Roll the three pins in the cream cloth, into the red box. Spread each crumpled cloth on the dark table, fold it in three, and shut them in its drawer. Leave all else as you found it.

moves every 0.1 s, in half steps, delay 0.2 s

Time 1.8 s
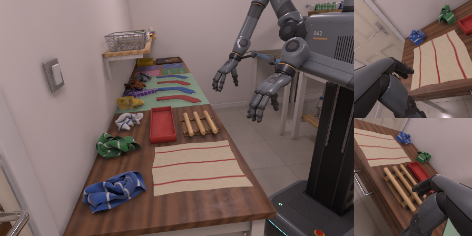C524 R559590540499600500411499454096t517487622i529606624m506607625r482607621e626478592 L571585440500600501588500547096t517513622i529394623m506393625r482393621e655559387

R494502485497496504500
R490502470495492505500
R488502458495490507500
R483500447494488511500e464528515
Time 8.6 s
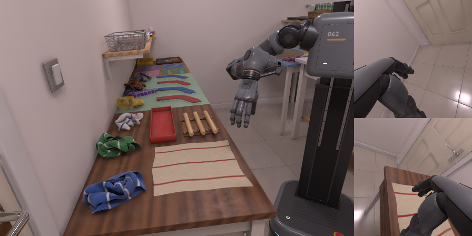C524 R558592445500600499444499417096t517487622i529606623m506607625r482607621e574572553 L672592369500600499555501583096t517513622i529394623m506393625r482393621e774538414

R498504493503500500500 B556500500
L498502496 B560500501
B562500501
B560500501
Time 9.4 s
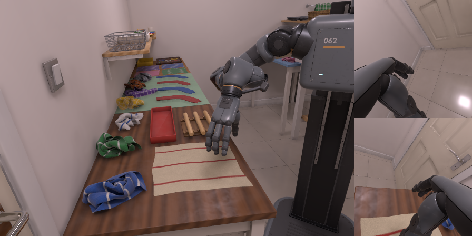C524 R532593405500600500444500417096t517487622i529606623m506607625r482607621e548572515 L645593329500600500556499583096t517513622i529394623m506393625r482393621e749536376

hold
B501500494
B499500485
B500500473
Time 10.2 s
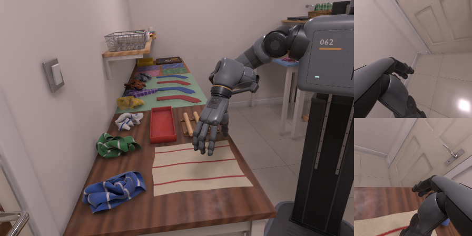C524 R523593410500600500437500422096t517487622i529606623m506607625r482607621e546572514 L629592325500600500563500578096t517513622i529394623m506393625r482393621e737539361

L499500502e497492496 B500500433
R497500501 Le497490496 B500500427
B500500422
R499500502 B500500419
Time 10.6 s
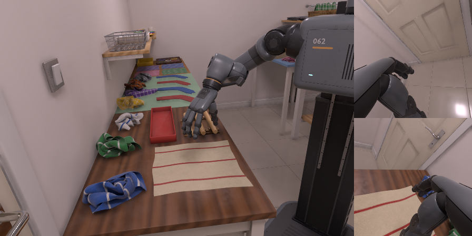C524 R517592435500600500424500435096t517487622i529606623m506607625r482607621e559572531 L605592331500600500576500565096t517513622i529394623m506393625r482393621e719539347

B500500419
B500500419
L500500500 B500500420
B500500422
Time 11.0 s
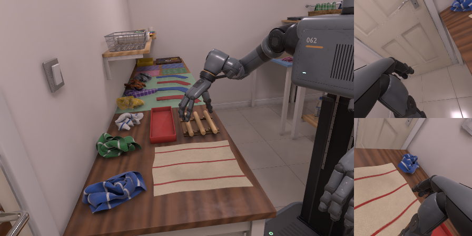C524 R515592463500600500412500452096t517487622i529606623m506607625r482607621e579572551 L580592343500600500588500547096t517513622i529394623m506393625r482393621e691538333

B500500427
B500500433
B500500439
B500500446
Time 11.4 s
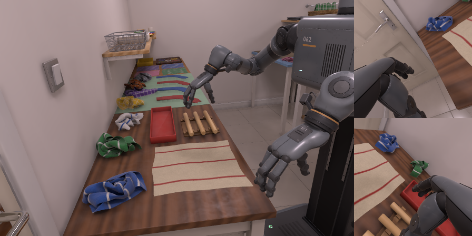C524 R521592497500600500403500476096t517487622i529606623m506607625r482607621e602572564 L553592364500600500597500523096t517513622i529394623m506393625r482393621e661538327

R500500498 B500500455
L502500498 B500500465
Le504510501 B500500475
R499498498 B500500485
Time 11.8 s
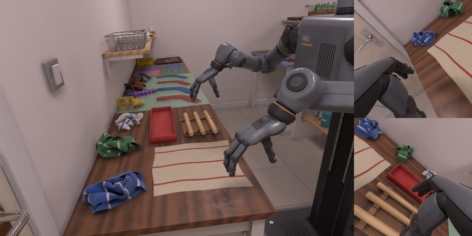C524 R529592516500600500400500492096t517487622i529606623m506607625r482607621e621572570 L540592380500600500600500508096t517513622i529394623m506393625r482393621e639538327

R499498496 L501500498e499480498
Le499478498
hold
hold
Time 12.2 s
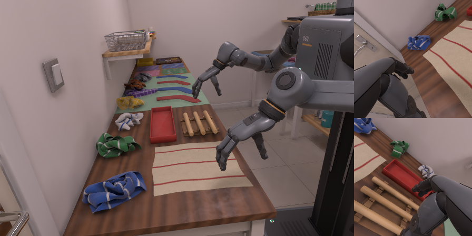C524 R531592520500600500400500496096t517487622i529606623m506607625r482607621e626572572 L537592384500600500600500504096t517513622i529394623m506393625r482393621e633537328

hold
hold
E510497
E534490
E561481
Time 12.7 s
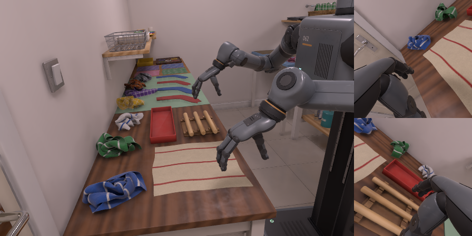C524 R531592520500600500400500495096t517487622i529606623m506607625r482607621e626572572 L537592384500600500600500504096t517513622i529394623m506393625r482393621e633537328

E575477
E567479
hold
hold
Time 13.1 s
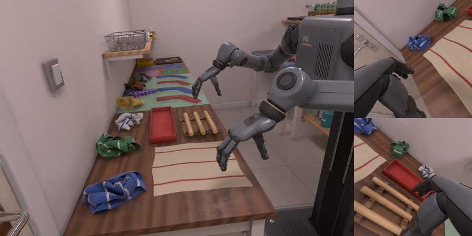C524 R531592520500600500400500495096t517487622i529606623m506607625r482607621e626572572 L537592384500600500600500504096t517513622i529394623m506393625r482393621e633537328

hold
hold
hold
hold
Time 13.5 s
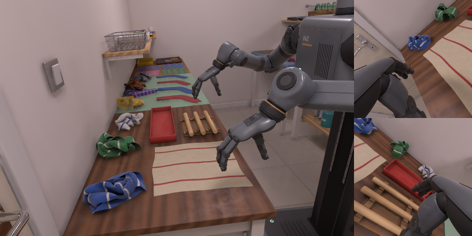C524 R531592520500600500400500495096t517487622i529606623m506607625r482607621e626572572 L537592384500600500600500504096t517513622i529394623m506393625r482393621e633537328

hold
R500506498t500504501i500496501m500496500r500496500
R500512498t500509502i499491501m500490500r501490500
R502518496t500510501i499488501m500488500r501488500
R502520496t500512500i499488500m500488500r501489500
R502520496500498500500t500511500i499489500m500488500r501488500
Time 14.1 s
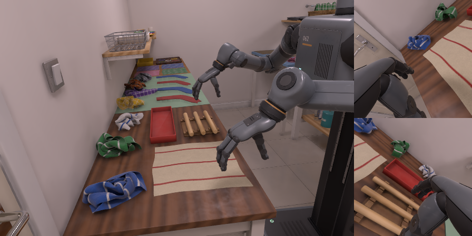C524 R531594520500600500400500496089t517494624i528598625m506600625r483599621e626573572 L537592384500600500600500504096t517513622i529394623m506393625r482393621e633537328

R502520496t500512500i499489500m500488500r501488500
R502522494t500514500i499488500m500488500r501488500
R500524494t500512500i499489500m500488500r501488500
R500524494t500503500i500499500m500499500r500495500
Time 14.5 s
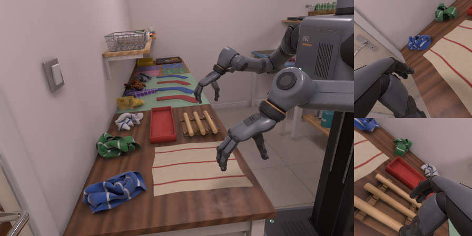C524 R531599519500600500400500495059t517508624i527583625m506584625r484584621e628574571 L537592384500600500600500504096t517513622i529394623m506393625r482393621e633537328

R502526494t501513498i499493499m500496499r500496500
R502524496500498500500t500502500i500497500m500497500
R502524496i500498500m500499500
R502524496t500510498i499493499m500495499
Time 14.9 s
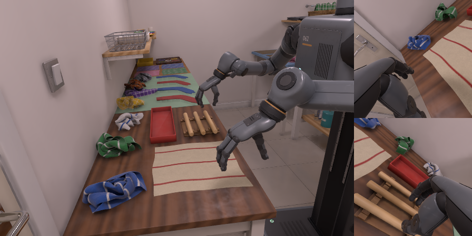C524 R531603518500600500400500495043t517518623i526577625m506578624r485576621e629575570 L537592384500600500600500504096t517513622i529394623m506393625r482393621e633537328

R502524494t499500500i500501500m500499500
R502524494i500502500
R500522494t500494501
R500520496498498500500i500501500
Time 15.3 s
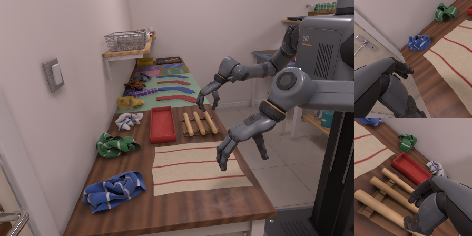C524 R532609517500600501400500494033t517524623i526572624m506574624r485575621e630576569 L537592384500600500600500504096t517513622i529394623m506393625r482393621e633537328

R502518498
R502518498
R502516496
hold
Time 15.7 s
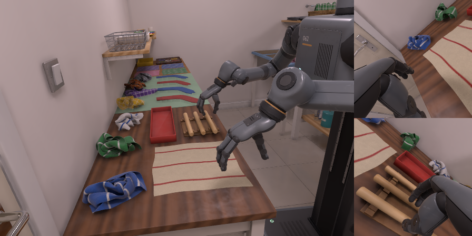C524 R532614516500600500400500493038t517520623i526574625m506574624r485575621e631578568 L537592384500600500600500504096t517513622i529394623m506393625r482393621e633537328

hold
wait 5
R500502500
R500508500
R500512500
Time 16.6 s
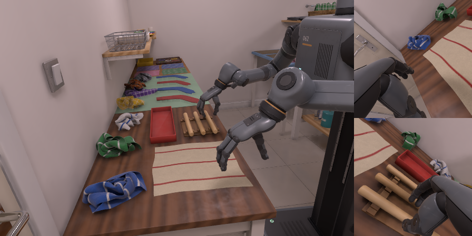C524 R532615515500600500400500493038t517520623i526574625m506574624r485575621e632578567 L537592384500600500600500504096t517513622i529394623m506393625r482393621e633537328

R500512500
R502512500
R502512500
R500510500
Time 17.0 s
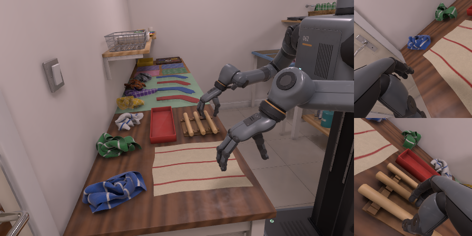C524 R532617515500600500400500493038t517520623i526574625m506574624r485575621e632579567 L537592384500600500600500504096t517513622i529394623m506393625r482393621e633537328

R500510500502500502500
R500510500
R500512502
R502512502
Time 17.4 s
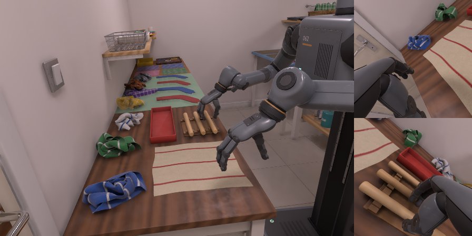C524 R532619515500600500400500493038t517520623i526574625m506574624r485575621e633579566 L537592384500600500600500504096t517513622i529394623m506393625r482393621e633537328

R502512500
R500512500
R500512500
R502510500
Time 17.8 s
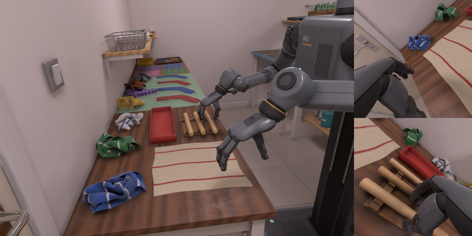C524 R533622516500600500400500493038t517520623i526574625m506574624r485575621e634580566 L537592384500600500600500504096t517513622i529394623m506393625r482393621e633537328

R502510500
hold
hold
hold
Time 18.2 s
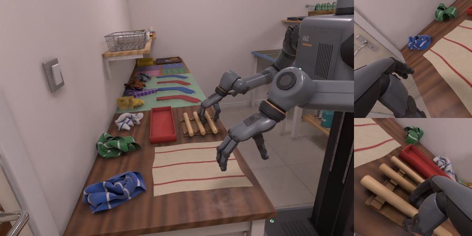C524 R533624516499600500400499493038t517520623i526574625m506574624r485575621e634580565 L537592384500600500600500504096t517513622i529394623m506393625r482393621e633537328

Rt500505500i500496500m500495500r500495500
R500500500
Rt500505500i500496500m500495500r500495500
Rt500504500i500496500m500495500r500494500
Rt500503500i500496500m500495500r500494500
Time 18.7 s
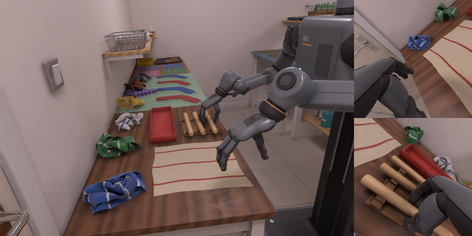C524 R533625516500600500400500493032t517523623i526571625m506571624r485571621e634580565 L537592384500600500600500504096t517513622i529394623m506393625r482393621e633537328

Rt500503500i500496500m500495500r501494500
Rt500504500i500496500m500495500r500497500
Ri500496500m500501500r500500499
Rt500499500i500496500m500501500
